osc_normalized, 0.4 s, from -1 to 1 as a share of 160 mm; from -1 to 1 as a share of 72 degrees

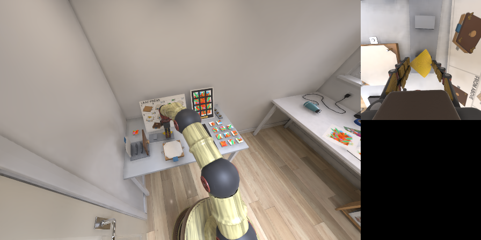R 719 264 59, 1 0 -100, 98 20 1, 66. Base. Camera 61 191 929, 68 -4 -73, -6 -100 0

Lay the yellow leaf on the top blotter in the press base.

[-0.255, -0.080, 0.103, -0.001, -0.001, 0.018, 0.01, 0.000, 0.000, 0.000]
